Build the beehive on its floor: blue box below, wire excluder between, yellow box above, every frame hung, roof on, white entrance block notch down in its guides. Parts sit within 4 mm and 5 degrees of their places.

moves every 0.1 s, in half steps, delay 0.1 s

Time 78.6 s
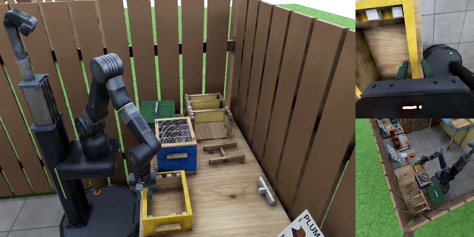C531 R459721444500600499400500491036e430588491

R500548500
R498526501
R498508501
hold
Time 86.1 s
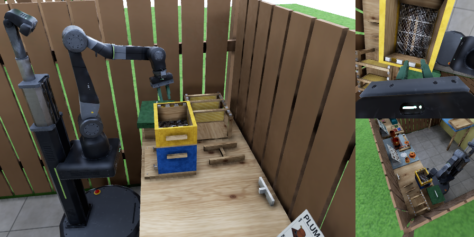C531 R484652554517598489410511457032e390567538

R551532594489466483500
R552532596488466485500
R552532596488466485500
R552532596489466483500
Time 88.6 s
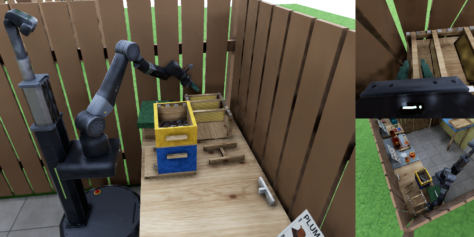C531 R531683647571571507510500400032e431597590

hold
hold
hold
R515518501
R530536501501500502500
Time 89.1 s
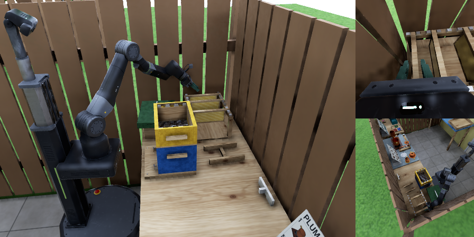C531 R531683647571571507510500400032e432598591

R537546503
R537542503
R532536500
R523526500
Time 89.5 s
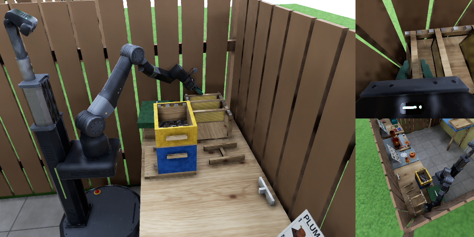C531 R539693648570571507509500400032e439606594

R511514500
hold
R499500498
R499500498500500500468
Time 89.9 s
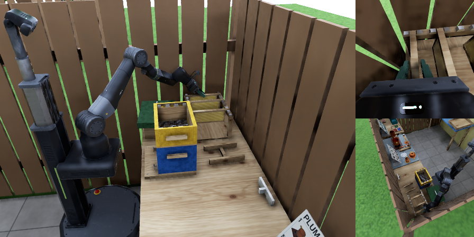C531 R542695648570571507510500400032e440608595

hold
hold
hold
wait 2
R499472496
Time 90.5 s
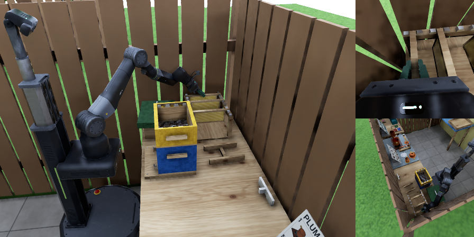C531 R542695648570571507510500400019e440608595

R499440492
R500416478
R502408465
R503402458
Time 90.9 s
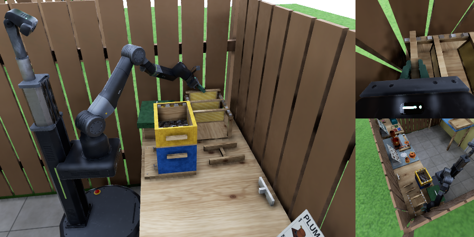C531 R542681645570571507510500400019e436600589

R502402461
R500412472
R498420477500504500500
R486434465500512500500
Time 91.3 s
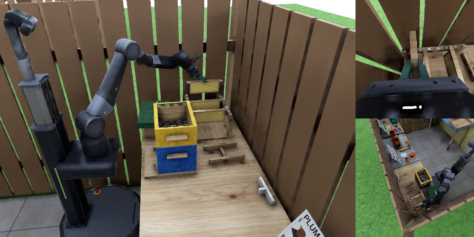C531 R543661638570571507509500400019e431592582

R472446444500520500500
R461458425500528500500
R454466413500534500500
R452474409500536500500
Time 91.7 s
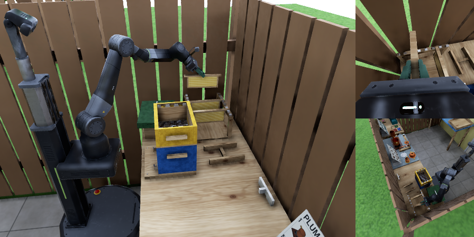C531 R536649625570571495493501400019e423584574

R452478409498536501500
R452480409498536501500
R450482410500536500500
R449482410500536500500
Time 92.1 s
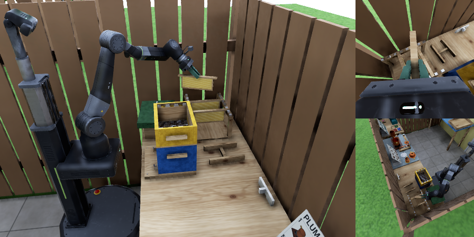C531 R526644605566571477466500406019e416578566

R449482410498536501500
R449482410498536501500
R449482410500536500500
R449482410500536500500
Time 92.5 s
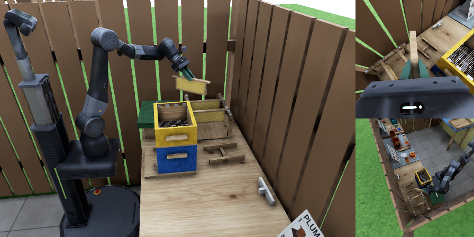C531 R515640586558571460443500418019e409573558

R449482410500538500500
R449482410498538501500
R449482410499536503500
R447482413501536502500
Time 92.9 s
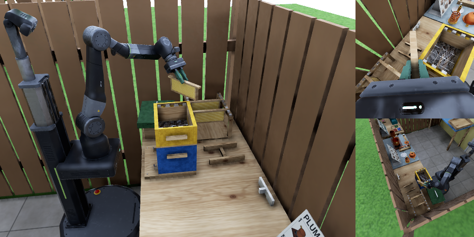C531 R504635566545571446423500437019e403570550

R447482413500536500500
R448482415498536501500
R447482413498536501500
R447486413500536500500
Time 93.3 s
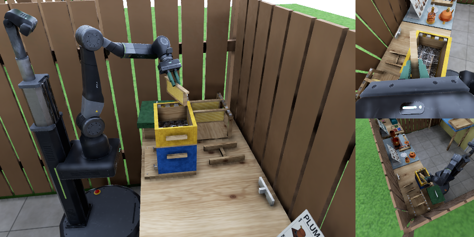C531 R493631547529571436409500459019e397568543

R448492415500536500500
R450510421498534501500
R456526431498530501500
R469538454500520500500
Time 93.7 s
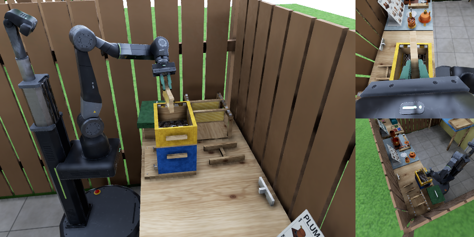C531 R482631529511571431401500484019e393568539

R485542478500510500500
R495530493
hold
hold
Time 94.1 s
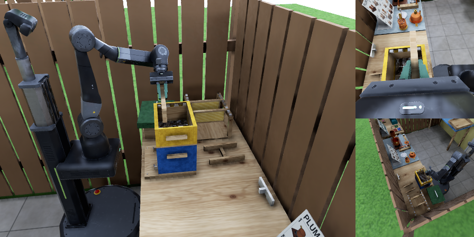C531 R479638524506571430400500491019e393568539

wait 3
R500502500
hold
hold
R498526501
R498554501
R501574502
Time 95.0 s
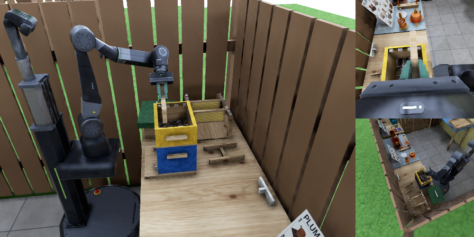C531 R479641524506571430400500491019e395568540

R501582502
R500576500
R500562500
R500546500
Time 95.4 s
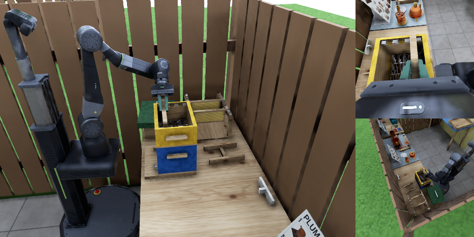C531 R479658524506571430400500491019e402569543

R498534501
R497520499
hold
hold
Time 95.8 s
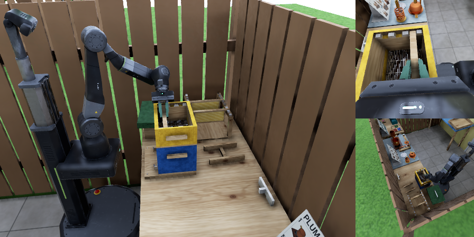C531 R480663525507571430400500491019e404570544

R500502500500500500500
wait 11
R500502500500500500511
hold
hold
hold
hold
hold
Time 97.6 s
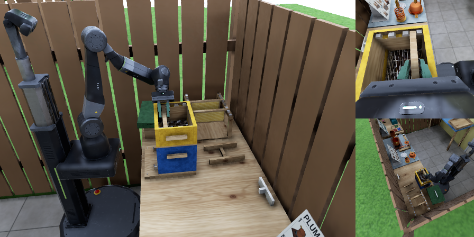C531 R480663525507571430400500491030e404570544

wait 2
R499472498
R500442500
R502430506503498501500
R511436517501492502500
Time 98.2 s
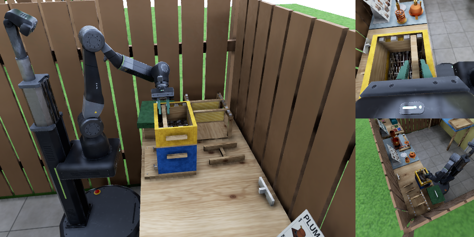C531 R480655525507571430400500490030e399569542

R529460547501478502500
R546486576501464504500
R554508591503458503500
R556522596503456503500
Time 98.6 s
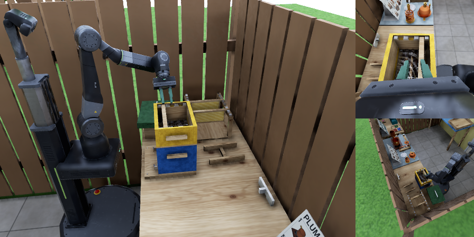C531 R487647537519572434404498471030e400569545

R557530598503454503500
R557536598503454503500
R557536598505454502500
R558534600505454502500
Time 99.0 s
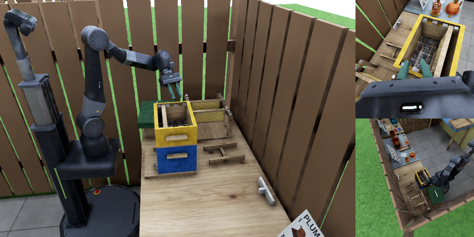C531 R499654559537574445420496441030e406571552

R555534599503454503500
R555536599504454505500
R555536599506454504500
R554536601505456502500
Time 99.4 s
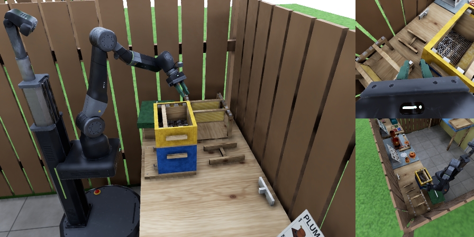C531 R511661581551577462444496417030e414575561

R554534601505456502500
R554534601505454502500
R551536600505454502500
R551540598505454502500
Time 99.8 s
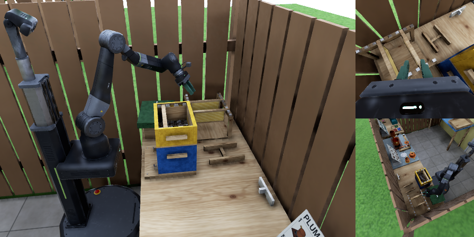C531 R523668604558579483475497403030e422581570

R548546593503456503500
R543552584503462503500
R529554559503474503500
R514548531503484501500
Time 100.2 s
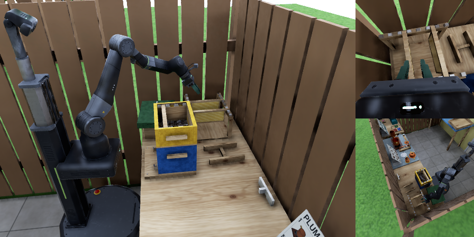C531 R532678623558581502505499400030e431590578

R506530510
R503510501502498499500
R499502498
hold
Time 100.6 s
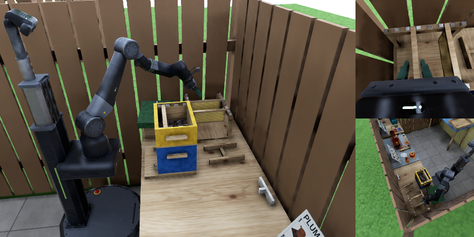C531 R534683626558581505509500400030e432591579

hold
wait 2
R499500496
hold
hold
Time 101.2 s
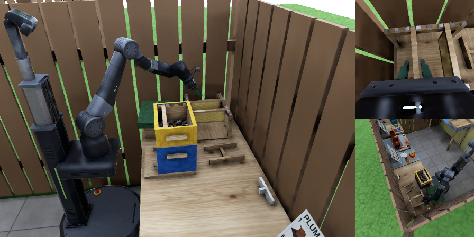C531 R533683626558581505509500400030e432591579

hold
R513520499
R526538501
R533548502
R533546502
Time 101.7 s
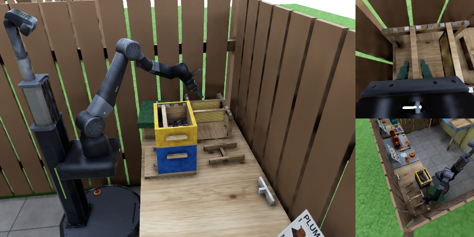C531 R537688626558581505509500400030e437596582

R528540500
R519530499
R509514501
R502504499
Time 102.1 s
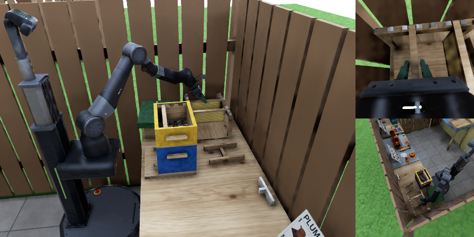C531 R543696626558581505509500400030e442601584

hold
R499502498500500500470
hold
hold
hold
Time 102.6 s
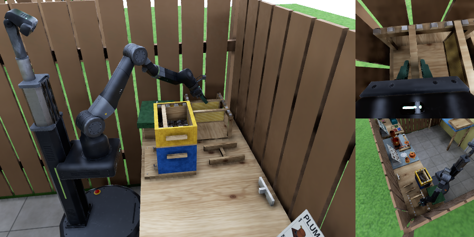C531 R543696626558581505509500400020e442601584

hold
hold
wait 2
R497472499
R497440499
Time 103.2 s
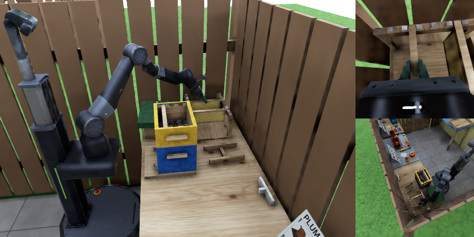C531 R543694626558581505509500400019e441600583

R497414499
R499402498
R496396491500504500500
R490398480500508500500
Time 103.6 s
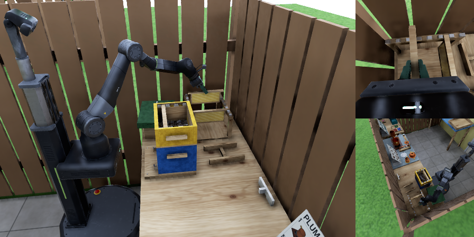C531 R543673626558581505508500400019e435593579

R483404466500514500500
R478410453500520500500
R470424439500528500500
R464438428500532500500
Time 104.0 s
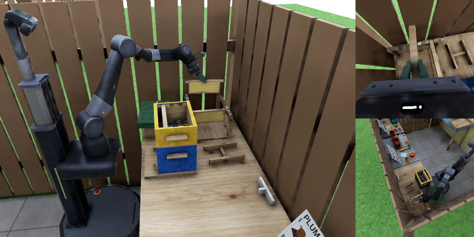C531 R538653616558581496494500400019e428585572

R462454423500534500500
R461466421500534500500
R459476421500536500500
R459480421498536501500
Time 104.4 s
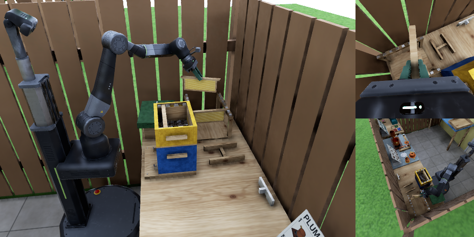C531 R530645599555581482468501405019e420579564

R459484421498536501500
R459484421500536500500
R459484421500534500500
R460482423498534501500
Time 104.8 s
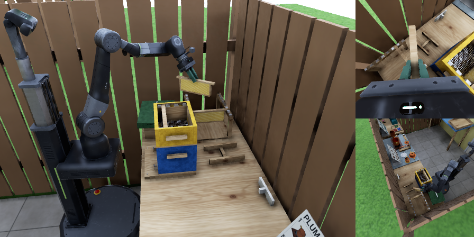C531 R521641582549581468445501417019e414575558

R460482423498536501500
R458484424500536500500
R457484422500534500500
R457482422498534501500
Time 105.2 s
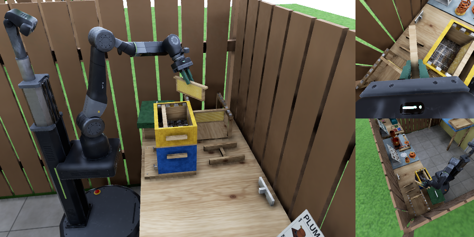C531 R512636565539581456425501434019e409572552

R458482424498536501500
R459482426500536500500
R457484427500534500500
R456484425500534500500
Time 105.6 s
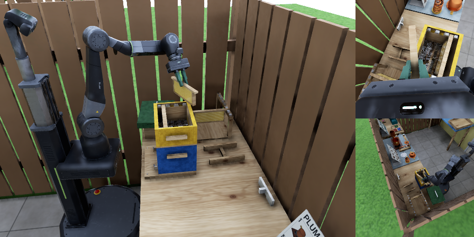C531 R503632548526581448410501456019e404570546

R459488426501536502500
R459496428499534503500
R461510431498532501500
R463524437500530500500
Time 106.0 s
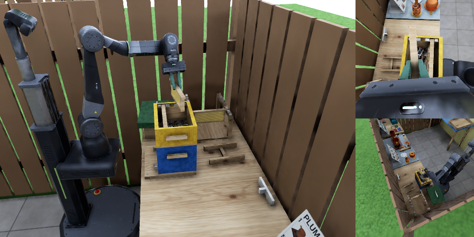C531 R494631532511581443402500481019e401569542

R474538459500520500500
R487542482498510501500
R496528495
hold
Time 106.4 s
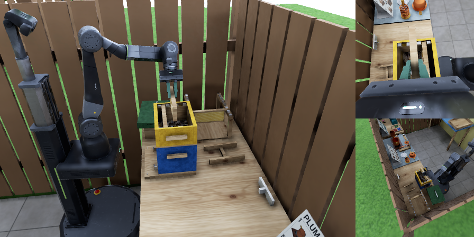C531 R491638526505581441400500491019e402569541

hold
hold
hold
R500526500
R500552500
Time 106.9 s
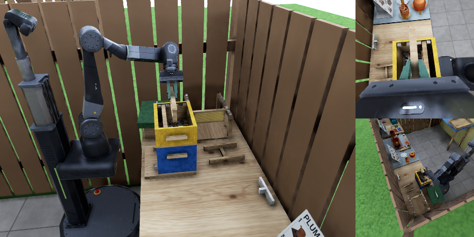C531 R491640526505581442400500491019e402569541

R500574500
R500582500
R500576500
R500560500
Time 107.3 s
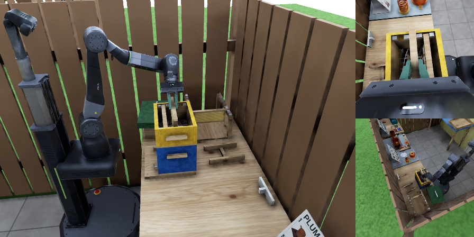C531 R491657526505581441400500491019e408570543

R500546500
R500534500
R498520501
hold
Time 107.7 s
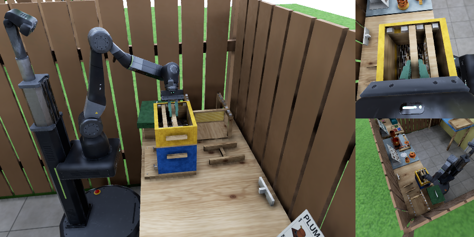C531 R491664526505581441400500491019e411571545

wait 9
R500502500500500500511
hold
hold
hold
hold
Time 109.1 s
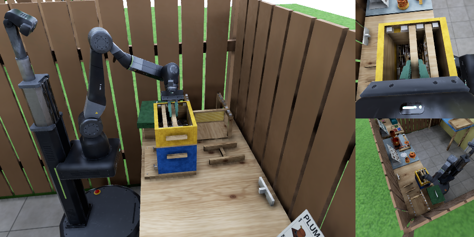C531 R491664526505581442400499491030e411571545

hold
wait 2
R499472498
R499446498502500499500
R498446501
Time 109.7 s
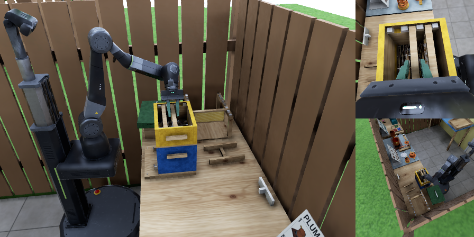C531 R491660526505581442400500490030e408571544

R504462505500496500500
R519480523500482500500
R534492545500468500500
R548502565500454500500
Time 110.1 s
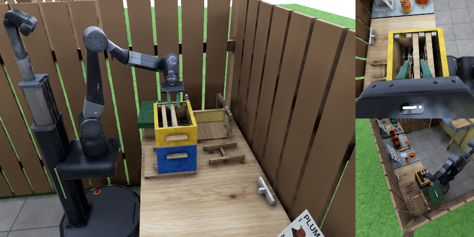C531 R494652530511582443402500481030e406570544

R559506576501444502500
R564508583501442502500
R563510585502440499500
R563512585503440501500
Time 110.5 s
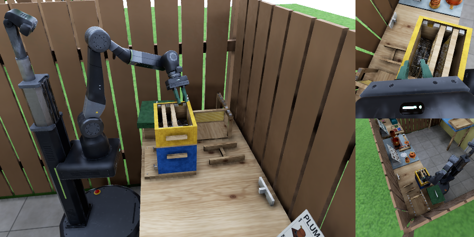C531 R507653547532582452417499444030e409571548

R563510585503440501500
R561510588503440501500
R560510589502440499500
R560516589504440499500
